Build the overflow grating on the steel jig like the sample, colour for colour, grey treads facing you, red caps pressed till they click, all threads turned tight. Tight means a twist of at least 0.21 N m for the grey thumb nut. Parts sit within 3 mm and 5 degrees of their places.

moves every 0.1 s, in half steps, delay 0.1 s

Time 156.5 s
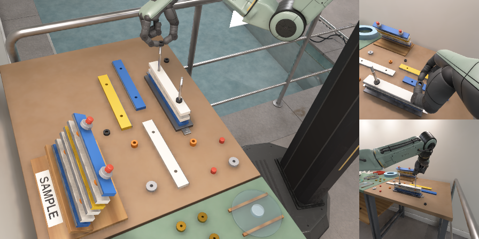C549 R500665464516593467410500456006t523537629i524570631m508553581r487550572e592637468

R500502500
R498506498
R498510498
R500514500
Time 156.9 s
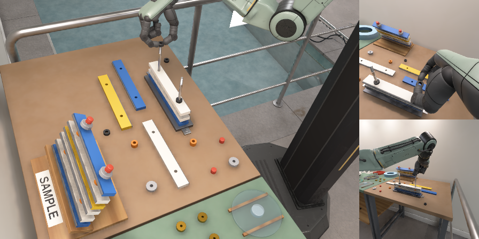C549 R500666464516593467410500456006t523537629i524570631m508553581r487550572e592637468

R500522500
R500530500
R500544500
R502558498
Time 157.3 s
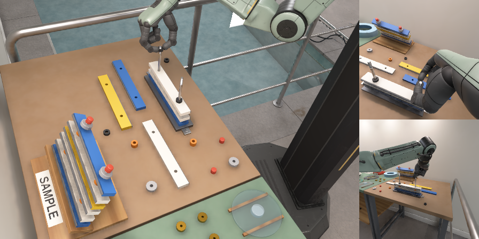C549 R499672464516593467410500456006t523537629i524570631m508553581r487550572e592637467

R502564498
R500562500
R500554500
R500544500t501504499
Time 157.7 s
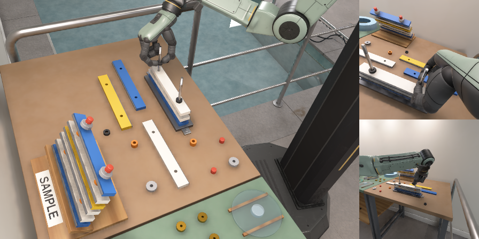C549 R500685464517593466410500456006t523537629i524571631m508553582r487550573e594638467

R500530500i501496498m500500499r500500499
R500516500m500500498
Rt500503499i500497498
Rm500500501
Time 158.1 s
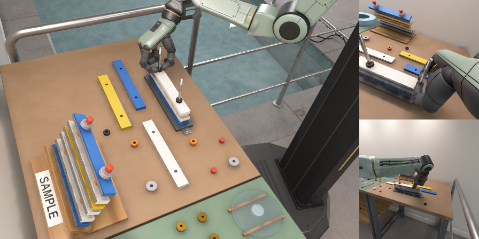C549 R500691464516593467410500456005t523537629i524570631m508553580r487550572e594638466

Rr500500501
R500502500
Rt500502499i500498499
R500500500t500501500i500499500r500500499
R500498500t500499500i500501500m500500499r500500499
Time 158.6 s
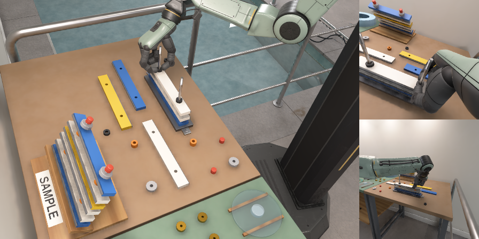C549 R500691464516593467410500456006t523537629i524571631m508553581r487550572e594638466

hold
R500498500t500499500
R500492502t500499500i500501500
R495486503t500496500i499503499
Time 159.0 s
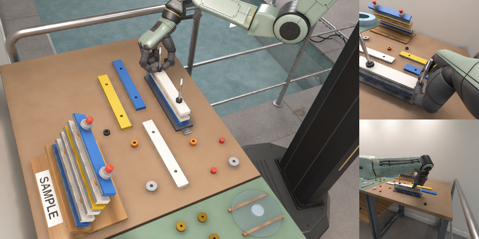C549 R500691464516593467410500456008t523536629i524572631m508553581r487550572e594638466

R482478511502498502500t500493501i499509500m500500503r500499502
R464474517507498504500t500491501i499511500m500499506r500499505
R442484515513498505500t499491500i498511500m500500506r500499506
R424496505517498507500t499493500i499509499m500500505r500500505
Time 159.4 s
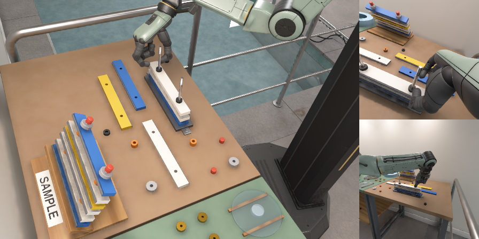C549 R494686467515594470410500455021t523528630i523582631m508552585r487549575e591637468

R416510481520500510500t499497499r500500503
R421524455522502513500m500500502r500500502
R434536434522504513500
R444544423522506513500
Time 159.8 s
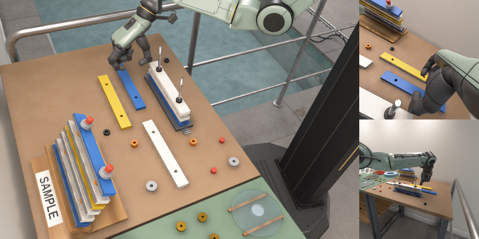C549 R476690462508598485411501455029t522523629i522589630m508553589r487548579e580632467

R452550425518504512500
R461550431516502509500
R472540447513500509500
R483528464507500507500
